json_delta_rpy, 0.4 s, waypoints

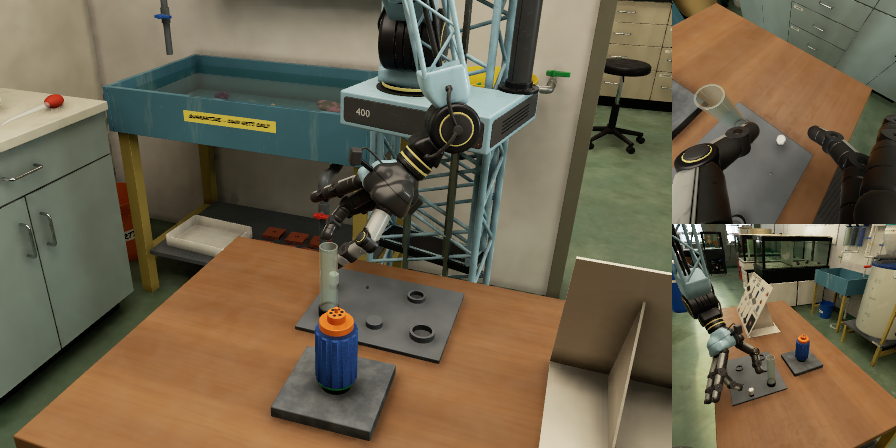R 526 111 959, 47 -49 -73, -70 -72 4, 65, tips 0 -46 176, 30 124 157, 0 43 178, -30 125 157. Camera 1315 644 1477, -74 -50 -45, -56 83 0

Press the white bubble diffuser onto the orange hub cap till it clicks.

{"arm": {"position": {"x": -0.9, "y": 0.8, "z": -24.5}, "rotation": {"roll": -0.1, "pitch": 0.0, "yaw": -0.1}, "thumb": {"thumb_x": 0.0, "thumb_y": 0.2, "thumb_z": 0.0}, "index": {"index_x": 0.0, "index_y": -0.2, "index_z": 0.2}, "middle": {"middle_x": 0.0, "middle_y": 0.3, "middle_z": 0.0}, "ring": {"ring_x": 0.0, "ring_y": 0.7, "ring_z": 0.1}}}
